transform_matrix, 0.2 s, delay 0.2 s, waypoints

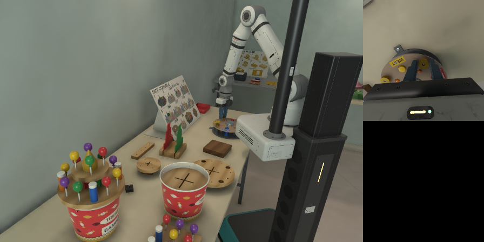R 448 141 68, 0 -1 -100, 51 -86 1, 30. Base. Camera -899 778 642, 89 -25 -39, -25 -97 4
matrix: 0.861 0.509 0.003 0.448 0.509 -0.861 -0.007 0.141 -0.001 0.007 -1.000 0.068; gripper: 0.030
base: 0.000 0.000 0.000

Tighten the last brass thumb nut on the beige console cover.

matrix: 0.109 0.994 0.007 0.447 0.994 -0.109 -0.001 0.141 0.000 0.007 -1.000 0.067
base: 0.000 0.000 -0.001
